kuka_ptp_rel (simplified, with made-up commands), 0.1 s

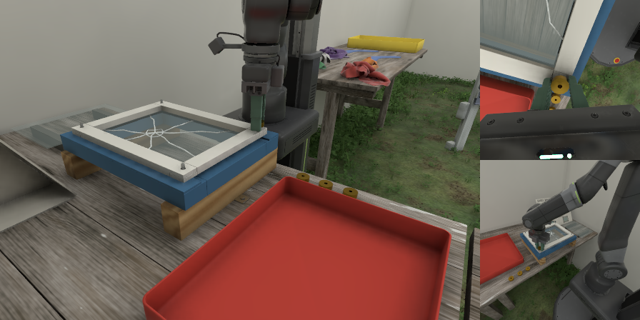R joints -39 22 103 0 54 107, 400 187 117, 1 0 -100, -93 -38 -1, 27. Torso joints 413. Base. Camera 904 496 336, -73 -51 -46, -58 82 1

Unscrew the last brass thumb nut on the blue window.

PTP_REL {A1 0.02, A2 -0.01, A3 0.01, A4 0.04, A5 -0.02, A6 -12.85}
GRIP(0.5)
